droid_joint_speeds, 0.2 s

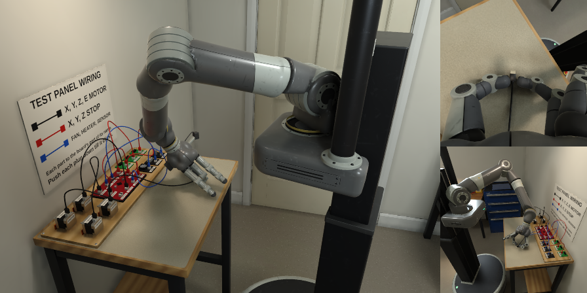R joints -52 69 -47 112 -131 -53 22, 443 -25 9, -30 -43 -85, -91 40 12, 12, tips 0 -19 157, 30 122 159, 0 16 160, -30 125 157. Torso joints 843. Base. Camera -155 898 694, 43 -78 -45, -88 -48 -1

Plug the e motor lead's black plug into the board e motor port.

[0.00, 0.02, 0.01, -0.01, 0.01, 0.01, 0.00, 0.92, 0.000, 0.000, 0.000, 0.000, 0.000, 0.000, 0.000, 0.000, 0.000, 0.000, 0.000, 0.000, -0.001, 0.000, 0.000, 0.00]
